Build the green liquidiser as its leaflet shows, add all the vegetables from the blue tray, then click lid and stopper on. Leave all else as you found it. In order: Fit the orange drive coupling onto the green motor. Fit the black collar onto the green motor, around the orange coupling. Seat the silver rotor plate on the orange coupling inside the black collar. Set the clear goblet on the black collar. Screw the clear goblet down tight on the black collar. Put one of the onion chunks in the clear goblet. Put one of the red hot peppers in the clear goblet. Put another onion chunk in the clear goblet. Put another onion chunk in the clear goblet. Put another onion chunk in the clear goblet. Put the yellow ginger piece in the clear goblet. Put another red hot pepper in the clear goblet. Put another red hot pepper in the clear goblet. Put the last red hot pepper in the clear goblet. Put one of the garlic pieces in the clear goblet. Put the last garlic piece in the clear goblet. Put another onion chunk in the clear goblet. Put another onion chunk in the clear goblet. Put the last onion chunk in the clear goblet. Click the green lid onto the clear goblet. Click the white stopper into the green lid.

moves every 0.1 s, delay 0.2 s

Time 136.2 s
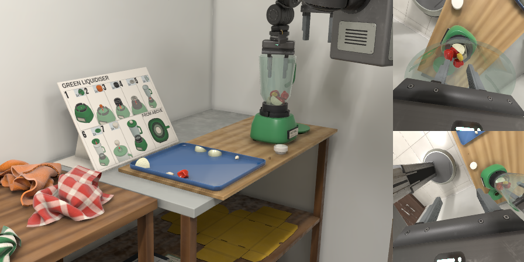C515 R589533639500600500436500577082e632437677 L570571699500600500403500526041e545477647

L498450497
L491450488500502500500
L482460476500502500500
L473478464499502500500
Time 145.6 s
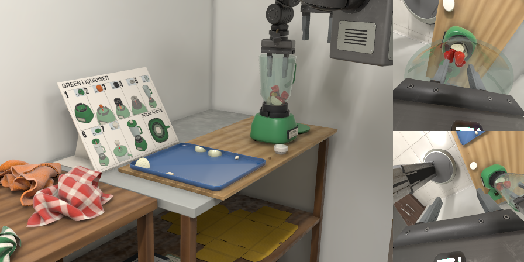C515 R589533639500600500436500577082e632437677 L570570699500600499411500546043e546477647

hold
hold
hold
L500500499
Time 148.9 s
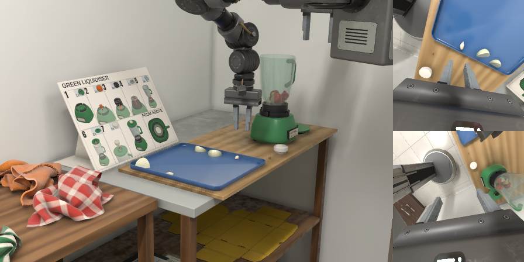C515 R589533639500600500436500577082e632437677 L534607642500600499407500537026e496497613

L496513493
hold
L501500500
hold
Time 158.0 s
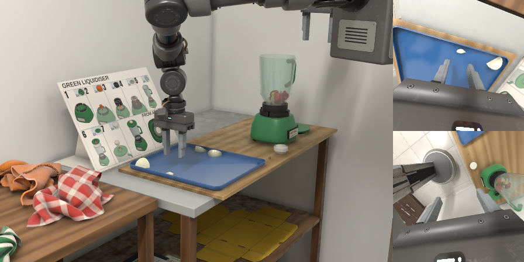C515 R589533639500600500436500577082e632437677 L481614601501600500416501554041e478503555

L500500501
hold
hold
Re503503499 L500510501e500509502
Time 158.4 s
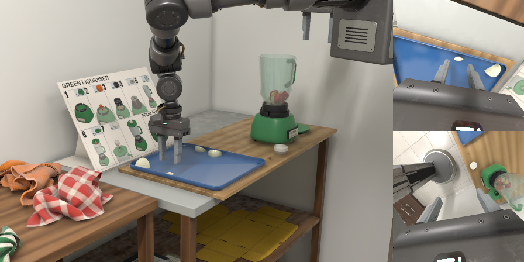C515 R589533639500600500436500577082e632437677 L478616598500600500416500555041e478504554

L500521501
L500526501
L500521501
L501514500
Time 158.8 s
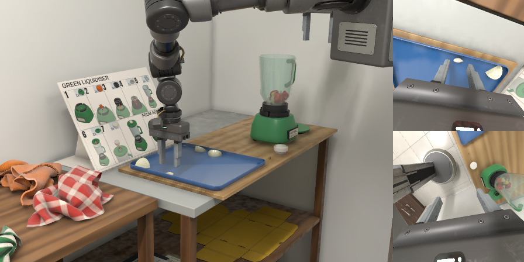C515 R589533639500600500436500577082e632438677 L478620598500600500416500555041e479507555

hold
hold
L500499499500500500477
hold
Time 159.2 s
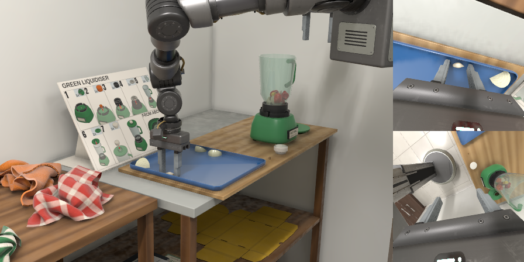C515 R589533639500600500436500577082e632437677 L478626599500600500416500555041e479510558

hold
hold
hold
hold
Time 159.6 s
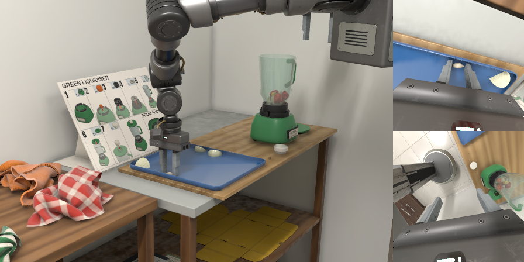C515 R589533639500600500436500577082e632437677 L478626599500600500416500555026e479510558

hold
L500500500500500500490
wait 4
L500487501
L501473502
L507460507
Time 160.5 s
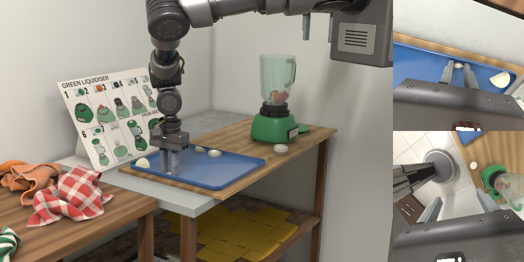C515 R589533639500600500436500577082e632437677 L478626599500600500416500555024e479510558

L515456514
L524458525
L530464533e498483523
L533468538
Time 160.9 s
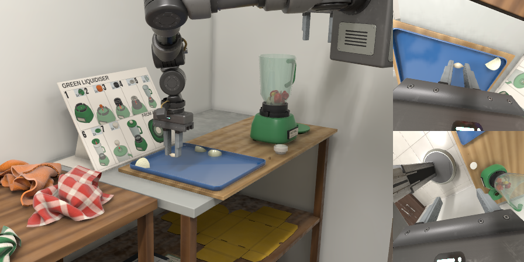C515 R589533639500600500436500577082e632437677 L482610602500600501416499554024e478504554

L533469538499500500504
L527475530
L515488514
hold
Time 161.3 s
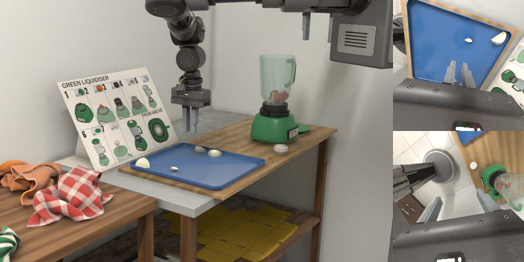C515 R589533639500600500436500577082e633438677 L495597617500600500416500555017e478498565

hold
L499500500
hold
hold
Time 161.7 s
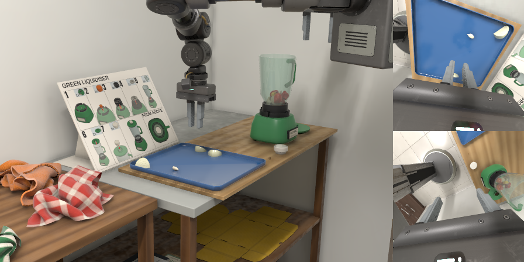C515 R589533639500600500436500577082e633438677 L497596619500600500416500554019e479497570

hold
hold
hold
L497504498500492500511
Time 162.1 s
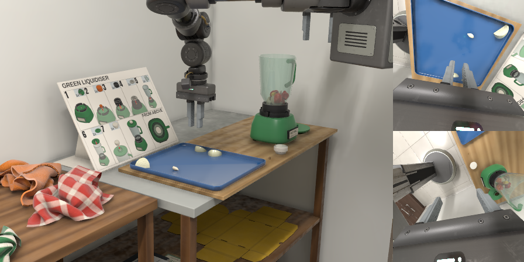C515 R589533639500600500436500577082e633438677 L497596619500600500416500554019e479496570

L493510496500482500500
L489515493500472500500
L486518492500465500500
L485520491501462500500
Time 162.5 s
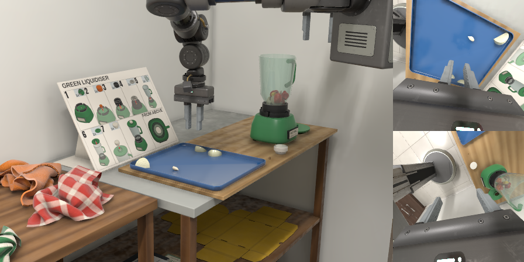C515 R589533639500600500436500577082e633438677 L495598618500600499409500540030e479498569

L485521491501461500500
L485521490500460500500
L485520491500461500500e501511496
L486520491500462500500e501510496
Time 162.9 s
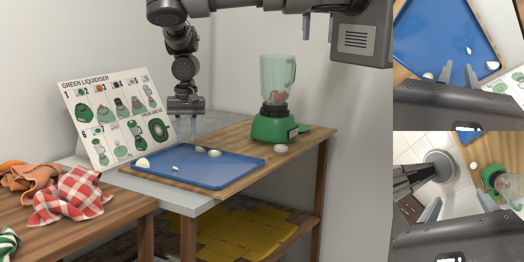C515 R589533639500600500436500577082e633438677 L489606615500600500401500488030e478503565

L486519492500464500500
L489515493500471500500
L492510495500479501500
L496505498501489501500
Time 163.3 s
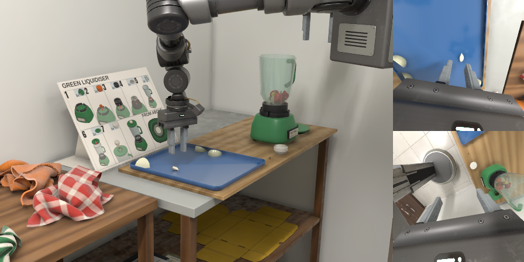C515 R589533639500600500436500577082e633438677 L483614611501600499420500440030e479507563

hold
L501500500500500500500
hold
hold
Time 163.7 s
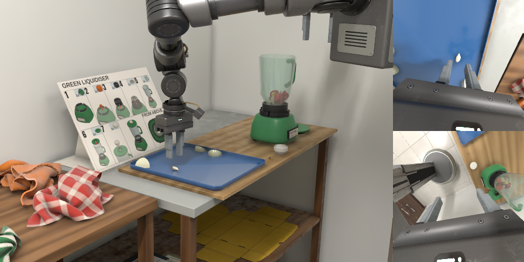C515 R589533639500600500436500577082e633438677 L481616610500600500429500429030e479509562

hold
L500510499
L500521499
L501526499
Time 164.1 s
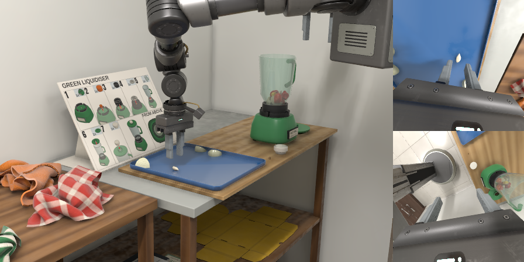C515 R589533639500600500436500577082e633438677 L481616610500600500429500429030e479509562

L501522501
L500513501
L500505500
hold
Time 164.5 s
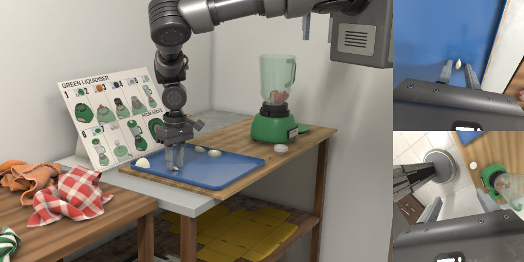C515 R589533639500600500436500577082e633438677 L482626610500600500429500430030e480514564

L501499500500500500477
hold
hold
L500500500
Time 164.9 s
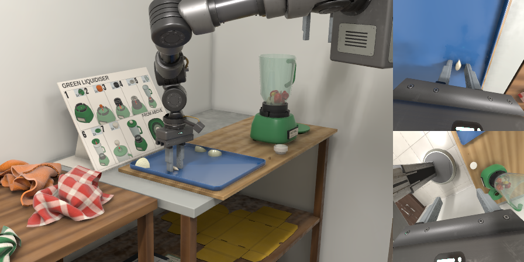C515 R589533639500600500436500577082e633438677 L482626610500600500429500430029e480515565

hold
hold
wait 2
L500487500
L501473501
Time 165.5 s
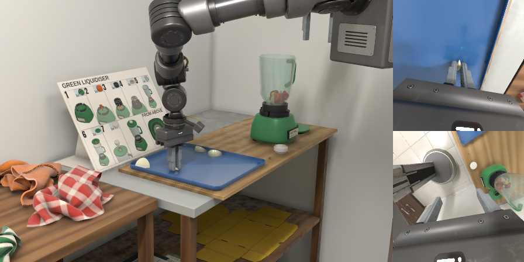C515 R589533639500600500436500577082e633438677 L482626610500600500429500430011e480515565

L507459508
L515454514e496476503
L524455524
L531461531
